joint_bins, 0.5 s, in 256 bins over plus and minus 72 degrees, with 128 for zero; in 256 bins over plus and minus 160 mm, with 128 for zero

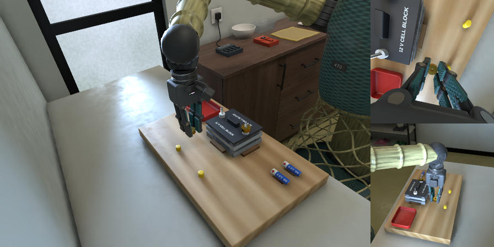R joints 116 12 65 79 -61 -78 -43, 823 81 99, 0 0 -100, 98 18 0, 20. Torso joints 478. Camera 982 591 504, -22 -77 -60, -93 35 -11

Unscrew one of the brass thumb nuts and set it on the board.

125 128 125 130 126 133 129 74 128
